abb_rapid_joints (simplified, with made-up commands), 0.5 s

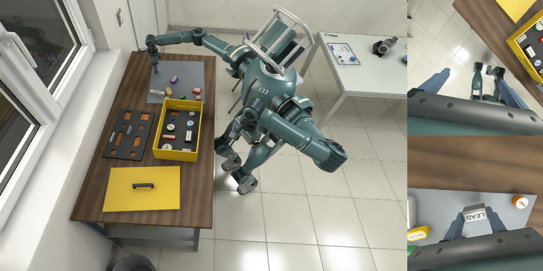R joints 88 78 -98 52 -84 82 -14, 394 -675 69, 0 0 -100, -21 -98 0, 50. L joints 133 56 -100 115 -57 103 -119, 349 230 323, 0 0 -100, 0 -100 0, 110. Torso joints 349. Base. Camera 772 586 1107, -31 -48 -82, -87 49 4
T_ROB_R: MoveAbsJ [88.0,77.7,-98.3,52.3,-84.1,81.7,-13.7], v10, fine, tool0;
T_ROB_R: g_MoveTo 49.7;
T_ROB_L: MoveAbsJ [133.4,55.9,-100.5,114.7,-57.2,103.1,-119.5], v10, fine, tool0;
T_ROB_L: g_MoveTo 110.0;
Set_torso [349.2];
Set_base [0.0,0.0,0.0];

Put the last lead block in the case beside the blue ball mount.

T_ROB_R: MoveAbsJ [92.1,83.4,-93.9,81.0,-89.3,88.3,-9.4], v300, fine, tool0;
T_ROB_R: g_MoveTo 41.9;
T_ROB_L: MoveAbsJ [133.4,56.0,-100.5,114.8,-57.2,103.0,-119.5], v10, fine, tool0;
Set_base [-0.2,-0.2,0.0];
